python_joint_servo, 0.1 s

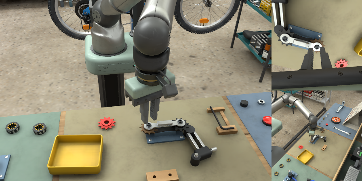R joints -41 50 -62 77 44 78 138, 635 76 950, 0 0 -100, 36 -93 0, 16. Torso joints 440. Base. Camera 1128 -21 1426, -78 10 -62, 13 99 -1
arm.servo_j([-0.723, 0.877, -1.087, 1.340, 0.768, 1.369, 2.417])
arm.gripper.move(0.016)
torso.move(0.440)
base.move(0.000, 0.000, 0.000)

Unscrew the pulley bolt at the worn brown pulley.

arm.servo_j([-0.723, 0.878, -1.090, 1.340, 0.770, 1.371, 2.434])
